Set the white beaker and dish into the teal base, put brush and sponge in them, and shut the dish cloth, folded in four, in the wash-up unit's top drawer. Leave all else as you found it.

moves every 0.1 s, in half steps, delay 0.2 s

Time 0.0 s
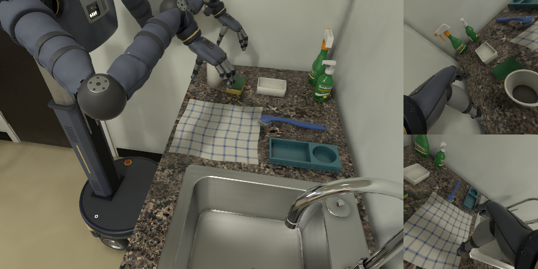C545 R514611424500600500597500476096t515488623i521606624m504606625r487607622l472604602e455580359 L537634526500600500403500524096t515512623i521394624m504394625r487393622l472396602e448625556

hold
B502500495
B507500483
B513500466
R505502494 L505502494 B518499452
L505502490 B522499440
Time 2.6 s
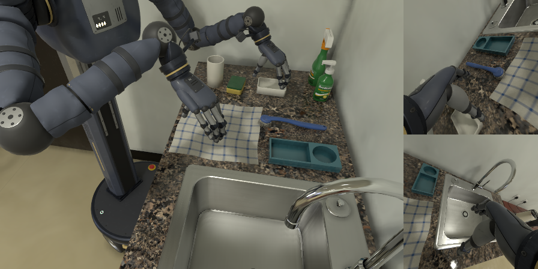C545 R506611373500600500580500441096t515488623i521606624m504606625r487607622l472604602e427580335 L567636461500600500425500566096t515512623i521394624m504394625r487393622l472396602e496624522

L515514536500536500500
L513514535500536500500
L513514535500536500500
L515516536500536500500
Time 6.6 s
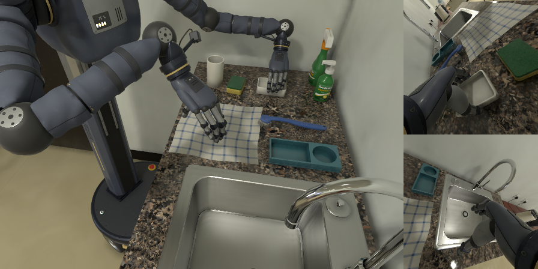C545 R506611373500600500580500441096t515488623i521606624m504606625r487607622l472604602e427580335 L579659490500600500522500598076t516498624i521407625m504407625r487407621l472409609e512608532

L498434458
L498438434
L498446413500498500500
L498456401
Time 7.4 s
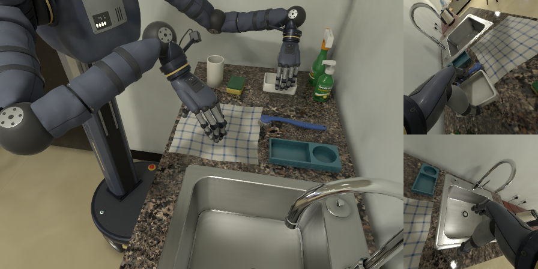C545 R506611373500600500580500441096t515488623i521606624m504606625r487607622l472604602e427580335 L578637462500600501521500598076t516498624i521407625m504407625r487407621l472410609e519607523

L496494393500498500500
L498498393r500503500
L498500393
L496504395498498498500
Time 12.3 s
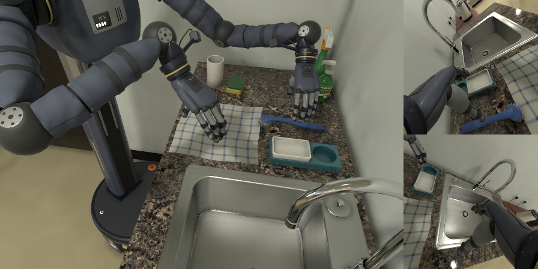C545 R506611373500600500580500441096t515488623i521606624m504606625r487607622l472604602e427580335 L578630422493600496499503600096t515513623i521394624m504394625r487393622l472396602e524607496

L460484599499482512500
L458490598499482512500
L454492596499484512500
L451494594499484512500
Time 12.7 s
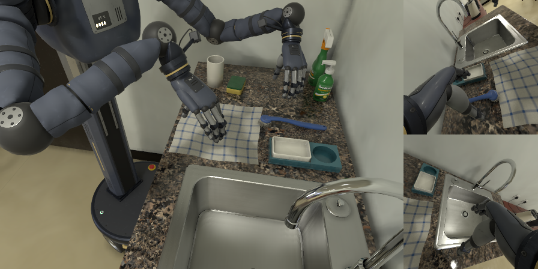C545 R506611373500600500580500441096t515488623i521606624m504606625r487607622l472604602e427580335 L571626441488599494487504599096t515512623i521394624m504394625r487393622l472396602e519612510

L449494593499484510500e441516571
L445496591499484510500e435516564
L443498589499484510500e430514559
L439500586499484510500e426512553
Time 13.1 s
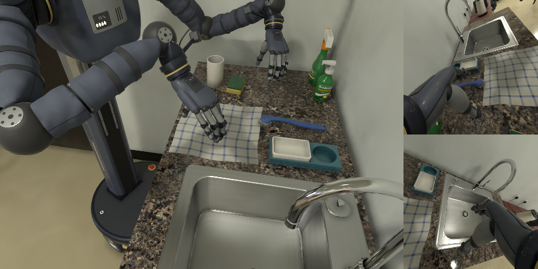C545 R506611373500600500580500441096t515488623i521606624m504606625r487607622l472604602e427580335 L560624461482598491474504596096t515512623i521394624m504394625r487393622l472396602e507615528

L435502586499486510500e421510550
L431504584499486510500e414494562
L428504579499488510500e408492555
L424506575499488508500e403488551
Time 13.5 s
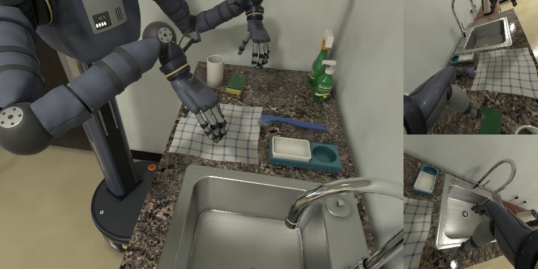C545 R506611373500600500580500441096t515488623i521606624m504606625r487607622l472604602e427580335 L544623482477596487461503592096t515512623i521394624m504394625r487393622l472396602e485618543

L423510571499488508500e397484544
L429514565501490508500e401488526
L440518556501490506500
L462526534499492506500
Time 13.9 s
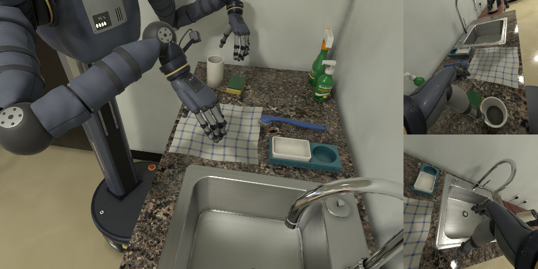C545 R506611373500600500580500441096t515488623i521606624m504606625r487607622l472604602e427580335 L530624497473595484453502588096t515512623i521394624m504394625r487393622l472396602e468616551

L485530513
L500520504
L502508502
L500502500
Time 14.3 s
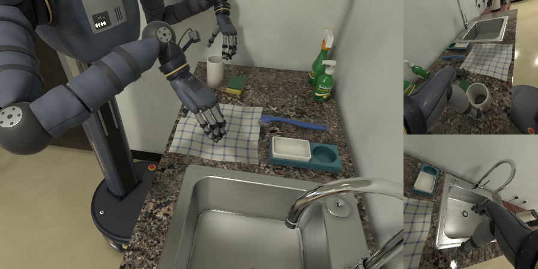C545 R506611373500600500580500441096t515488623i521606624m504606625r487607622l472604602e427580335 L521629504471594482449501586096t515512623i521394624m504394625r487393622l472396602e455616551

hold
hold
hold
hold
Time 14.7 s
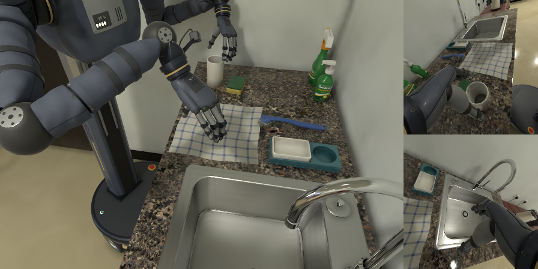C545 R506611373500600500580500441096t515488623i521606624m504606625r487607622l472604602e427580335 L521630505471594482449500586096t515512623i521394624m504394625r487393622l472396602e454616551

hold
hold
hold
hold
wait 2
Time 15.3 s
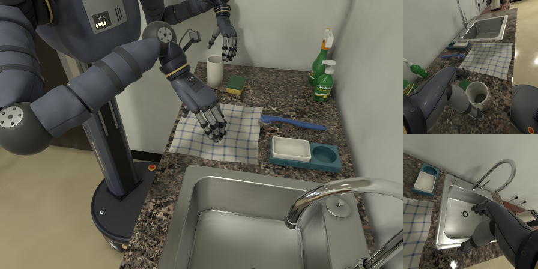C545 R506611373500600500580500441096t515488623i521606624m504606625r487607622l472604602e427580335 L521630505471594482449500586096t515512623i521394624m504394625r487393622l472396602e454616551

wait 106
L498516498t500495501i500503501m500502500r500502500l500501501
L495534493t500490502i500510502m500505500r500505500l500503502
L493544491t500491501i500509501r500505500
L493544491t500493500i500506500m500505500r500505500
L493540493t500496500i500504500m500505500r500505500l500503502
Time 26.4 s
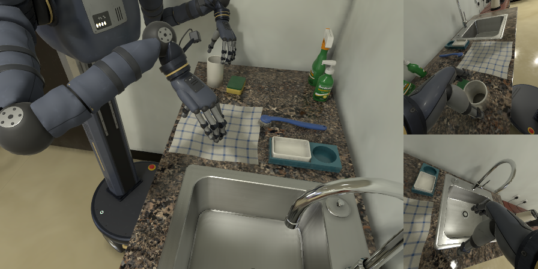C545 R506611373500600500580500441096t515488623i521606624m504606625r487607622l472604602e427580335 L520635504471594482449500586092t515506624i521401626m504397625r487397622l472398603e453616550

L494532495t500495500i500505500m500505500r500505500l500504502
L496518498t500494500i500506500m500505500r500505500
Li500505500m500505500r500505500l500502501
Lt500495500i500505500m500505500r500505500l500502501
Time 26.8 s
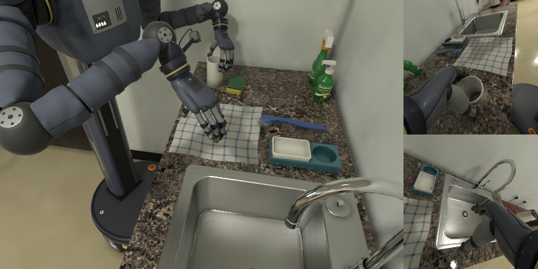C545 R506611373500600500580500441096t515488623i521606624m504606625r487607622l472604602e427580335 L519643502471594482449500586079t515499624i521408625m504403625r487403622l472402605e449618547

Lt500495500i500505500m500505500r500505500l500502501
Lt500495500i500505500m500505500r500505500l500503501
Lt499500500i500500501m500505500r500505500l500504502
Li500499500m500505500r500505500
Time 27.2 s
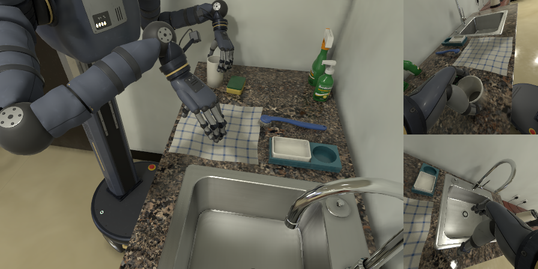C545 R506611373500600500580500441096t515488623i521606624m504606625r487607622l472604602e427580335 L519643502471594482449500586067t515493624i521413625m504411625r488411622l472406607e448618547

Lt500499500i500501500m500499500r500506500l500507502
Lt500491500i500504500m500501500l500508501
Lt501484500i500508500m500503500
L500496500t501480499i500510500m500505500
L500476500500498500500t501482499r500503500
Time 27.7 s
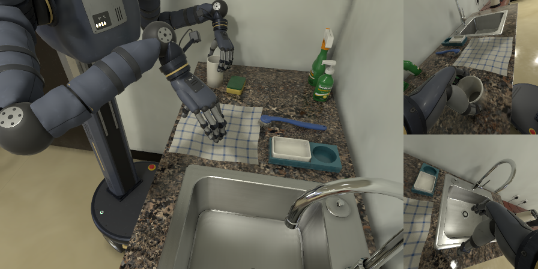C545 R506611373500600500580500441096t515488623i521606624m504606625r487607622l472604602e427580335 L519643502471594482449500586067t515494624i521413626m504411625r488417622l472413609e448618547

L505456494500496500500m500506499l500501500
L521450474500492500500
L537454449500488500500i499510499
L553470431500484500500e570520483
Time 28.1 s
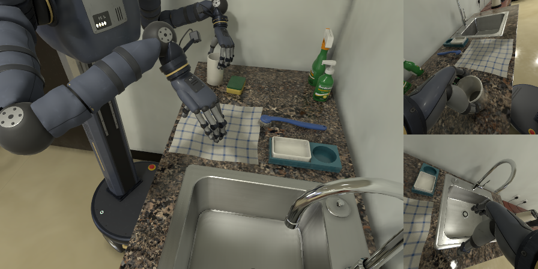C545 R506611373500600500580500441096t515488623i521606624m504606625r487607622l472604602e427580335 L520637501471594482447500585064t516491625i521413626m504412625r487417622l472416609e452618548

L562486418500482500500e575524471
L567492412500482500500e578520465
L567492412500482500500e578516461
L567490412498480498500e577516455
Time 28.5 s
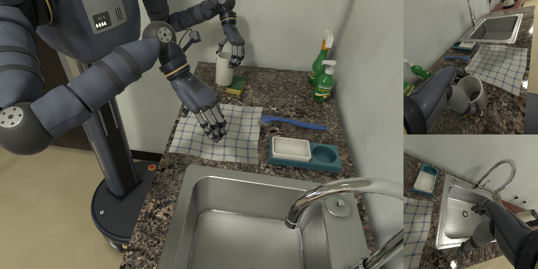C545 R506611373500600500580500441096t515488623i521606624m504606625r487607622l472604602e427580335 L530632488473594479438500579064t516492625i521414625m504412625r487418622l472416609e464621545

L565492412498480498500e573514449
L565492412500482498500e572510441
L567492412500482498500e571508435
L567492412498480498500e565506430
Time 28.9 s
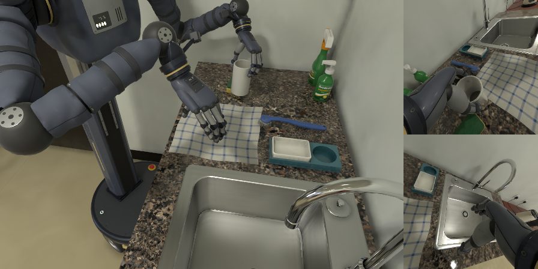C545 R506611373500600500580500441096t515488623i521606624m504606625r487607622l472604602e427580335 L545631469476594475428500569064t516492625i521414625m504412625r487418622l472416609e481624535

L567492412498480498500e562502424
L565490412500480498500e556496419
L565492410500480498500
L565492410500482498500t500483498r501503500
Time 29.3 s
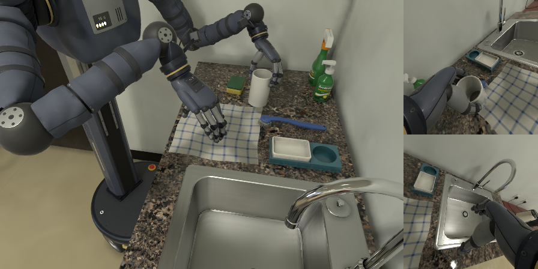C545 R507611373500600500580500441096t515488623i521606624m504606625r487607622l472604602e427580335 L560629450480594472419500559064t516492625i521414625m504412625r487418622l472416609e496625520

L565492412500482498500
L565492412498482498500
L565492410498480498500
L565492410500480500500
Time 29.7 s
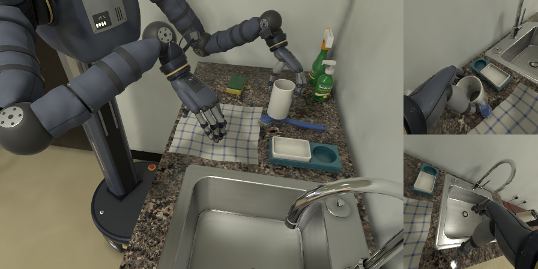C545 R506611373500600500580500441096t515488623i521606624m504606625r487607622l472604602e427580335 L575628430484594470411500547064t516492624i521414625m504412625r487418622l472416609e508622502

L563492410500482500500
L563492410500482498500
L563494412500482498500e534440423
L556498417500482498500e540432444
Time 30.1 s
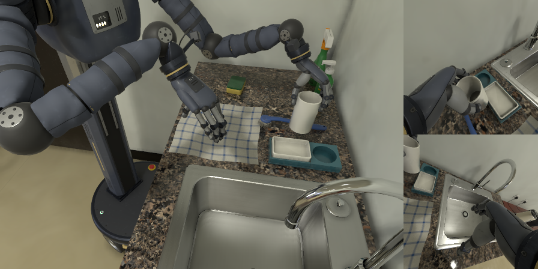C545 R506611373500600500580500441096t515488623i521606624m504606625r487607622l472604602e427580335 L591626408488594468405499532064t515492624i521414625m504412625r487418622l472416609e518611478

L549504430498484498500e535434453
L532516459498488498500e515460465
L512524483500492498500
L500520496
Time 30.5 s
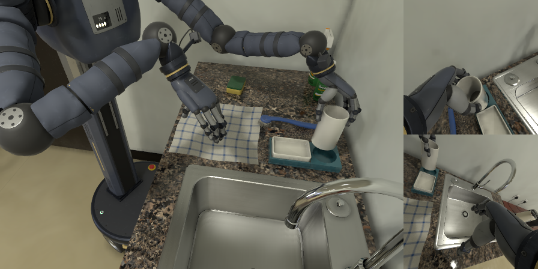C545 R506611373500600500580500441096t515488623i521606624m504606625r487607622l472604602e427580335 L603626393492594467402500521064t515492624i521414625m504412625r487418622l472416609e525599469

hold
hold
hold
L498508500500500498500
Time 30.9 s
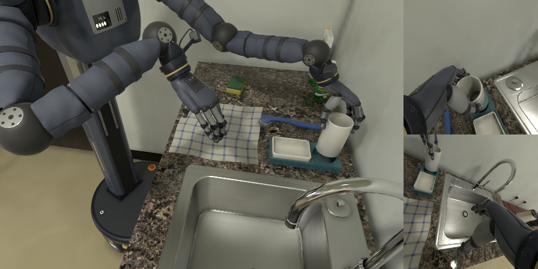C545 R506611373500600500580500441096t515488623i521606624m504606625r487607622l472604602e427580335 L604630391494594467402500518064t515492624i521414625m504412625r487418622l472416609e525598467

L496516500502500496500
L496520502504500498500
L498518502504500498500
L498516500
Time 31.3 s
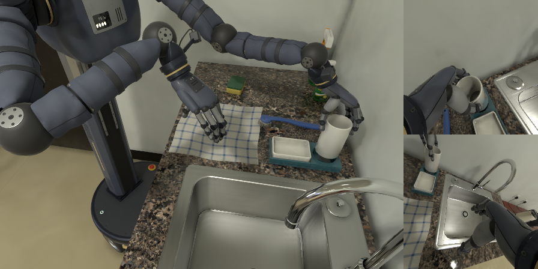C545 R507611373500600500580500441096t515488623i521606624m504606625r487607622l472604602e427580335 L604633391496595468402502518064t515492624i521414625m504412625r487418622l472416609e524599466

L498516500
L500516500
L500520502
L500520502
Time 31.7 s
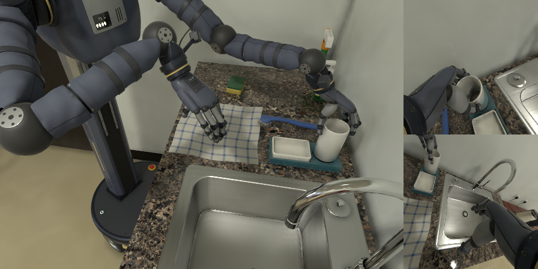C545 R506611373500600500580500441096t515488623i521606624m504606625r487607622l472604602e427580335 L604637391496595469402502518064t515492624i521414625m504412625r487418622l472416609e523599466

L498518502
L498508500
hold
hold
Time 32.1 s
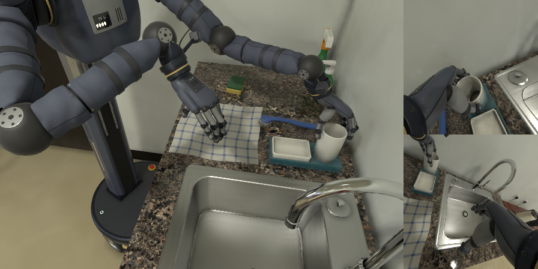C545 R507611373500600500580500441096t515488623i521606624m504606625r487607622l472604602e427580335 L604641391496595469402502518064t515492624i521414625m504412625r487418622l472416609e523600466

L500500500t499487499i500507500m501504500r500502500
Lt500496500i500502500m500501500r500501500
Lt500501500i500499500m500499500r500499500l500499500
Lt500502500i500498500m500498500r500498500l500497500
Lt500503500i500497500m500497500r500496500l500496500
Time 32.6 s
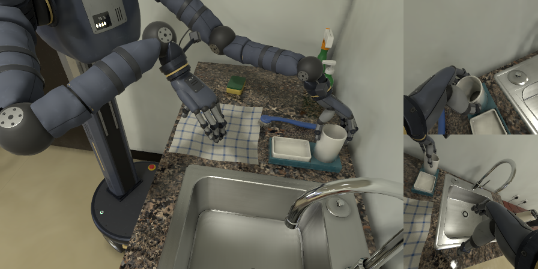C545 R506611373500600500580500441096t515488623i521606624m504606625r487607622l472604602e427580335 L604641391496595469402502518065t515493624i521413625m504412625r487418622l472416609e523600466

Lt500504500i500496500m500496500r500495500l500495500
Lt500512500i500488500m500489500r500486500l500488496
Lt500513500i500491501m500489500r500486500l500488495
Lt500509500i500493500m500493500r500488499
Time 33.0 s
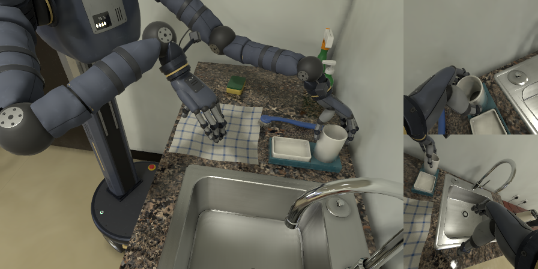C545 R506611373500600500580500441096t515488623i521606624m504606625r487607622l472604602e427580335 L604641391496595469402502518073t516497624i521409625m504408625r487413622l472410609e523600466

Li500498500
hold
hold
L500476504i500499500r500499500l499496498
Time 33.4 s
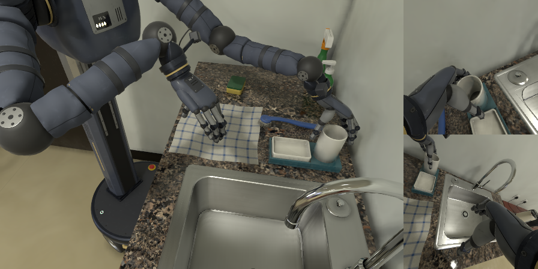C545 R506611373500600500580500441096t515488623i521606624m504606625r487607622l472604602e427580335 L604641391496595469402502518094t515508624i521399626m504399625r487399621l473403606e523600466

L499448508
L499426514500502500500
L494420523502502500500
L480426544504502500500
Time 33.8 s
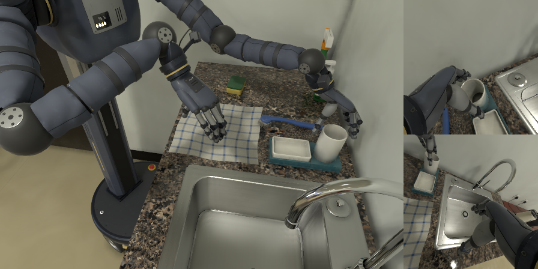C545 R506611373500600500580500441096t515488623i521606624m504606625r487607622l472604602e427580335 L604634392496595469402502518095t515508624i522398625m504399625r487398621l472401605e523600467

L465442565506502499500
L454460580506504499500l500498499
L445474589508504501500e492536580
L443486593508504501500
